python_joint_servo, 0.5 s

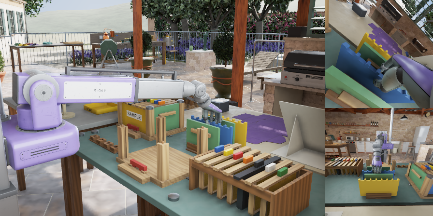R joints 8 83 201 6 -47 -11, 832 -77 912, 0 0 -100, 100 0 0, 7, tips 15 40 123, 21 61 122, 3 61 124, -12 69 120, -27 71 108. Torso joints 691. Base. Camera -319 -1087 1398, 62 74 -25, 76 -65 0
arm.servo_j([0.137, 1.457, 0.201, 0.111, -0.818, -0.188])
arm.gripper.move(0.007)
arm.move_thumb(0.015, 0.040, 0.123)
arm.move_index(0.021, 0.061, 0.122)
arm.move_middle(0.003, 0.061, 0.124)
arm.move_ring(-0.012, 0.069, 0.120)
arm.move_little(-0.027, 0.071, 0.108)
torso.move(0.691)
base.move(0.000, 0.000, 0.000)

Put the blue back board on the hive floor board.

arm.servo_j([0.137, 1.555, 0.196, 0.102, -0.914, -0.174])
arm.gripper.move(0.000)
arm.move_thumb(0.016, 0.060, 0.114)
arm.move_index(0.021, 0.052, 0.120)
arm.move_middle(0.004, 0.052, 0.121)
arm.move_little(-0.027, 0.072, 0.107)
